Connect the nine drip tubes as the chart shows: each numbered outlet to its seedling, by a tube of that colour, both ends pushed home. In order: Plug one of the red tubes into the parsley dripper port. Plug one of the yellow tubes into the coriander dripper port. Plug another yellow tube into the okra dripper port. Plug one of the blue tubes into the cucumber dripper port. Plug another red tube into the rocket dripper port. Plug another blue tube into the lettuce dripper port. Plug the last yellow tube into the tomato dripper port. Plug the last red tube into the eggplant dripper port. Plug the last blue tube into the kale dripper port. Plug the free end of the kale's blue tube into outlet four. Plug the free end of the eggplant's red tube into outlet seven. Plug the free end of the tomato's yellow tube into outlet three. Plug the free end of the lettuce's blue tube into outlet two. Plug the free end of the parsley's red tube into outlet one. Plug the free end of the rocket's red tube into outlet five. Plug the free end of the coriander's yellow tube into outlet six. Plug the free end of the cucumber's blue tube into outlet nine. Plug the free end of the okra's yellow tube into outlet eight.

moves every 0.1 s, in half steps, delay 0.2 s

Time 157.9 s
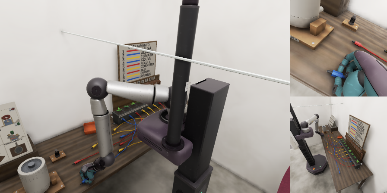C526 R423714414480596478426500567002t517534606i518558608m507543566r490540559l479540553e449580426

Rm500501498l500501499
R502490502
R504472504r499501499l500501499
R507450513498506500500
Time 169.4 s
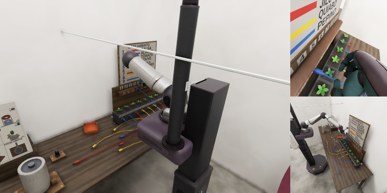C526 R499647600477596514572507569011t518529607i518565607m507543574r490541564l479539559e480560491

R515484485r500499501
R507492491
Rr500499501
hold
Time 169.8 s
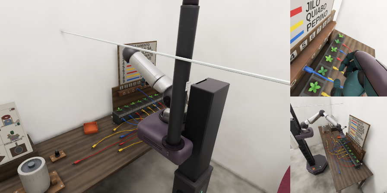C526 R502643596477596514572507569011t518529607i518565607m507543574r490540566l478539560e481554489

hold
B500499500
B500493500
B500482500
B500468500
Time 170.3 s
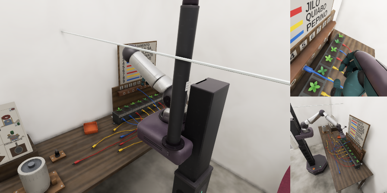C526 R502643596477596514572507569011t518529607i518565607m507543574r490540566l479539560e482554489

B500455501
B501446501
B501441501
B501438501
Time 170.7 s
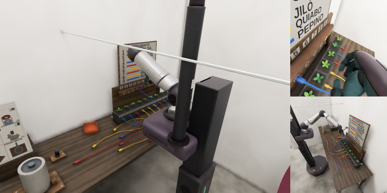C526 R513643606477596514572507569011t518529607i518565607m507543574r490540566l479539560e494554502

R500498498 B500438501
B500441500
B500447500
B500455501
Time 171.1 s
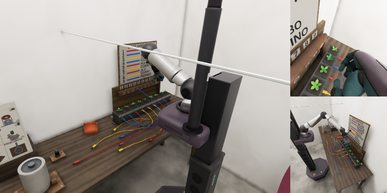C526 R532643625477596514572507569011t518529607i518565607m507543574r490540566l479539560e513554520

B500466501
B500479500
hold
hold
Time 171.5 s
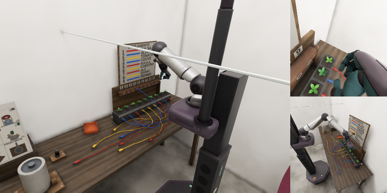C526 R545644638477596514572507569011t518529607i518565607m507543574r490540566l479539560e524554531

hold
hold
hold
hold
